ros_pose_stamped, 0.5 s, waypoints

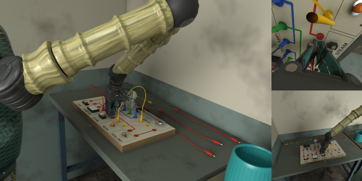R 592 -208 60, 15 26 -95, -88 48 0, 11. Base. Camera -364 -817 566, 85 42 -33, 46 -89 5
pose: {position: {x: 0.5924, y: -0.2078, z: 0.0599}, orientation: {x: -0.502, y: 0.851, z: 0.078, w: 0.132}}
gripper: {position: 0.0105}
base: {forward: 0.0000, left: 0.0000, turn_left: 0.000}

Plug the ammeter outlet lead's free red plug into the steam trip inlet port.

pose: {position: {x: 0.5929, y: -0.2089, z: 0.0594}, orientation: {x: -0.500, y: 0.852, z: 0.080, w: 0.132}}
gripper: {position: 0.0221}
base: {forward: 0.0001, left: 0.0000, turn_left: 0.000}
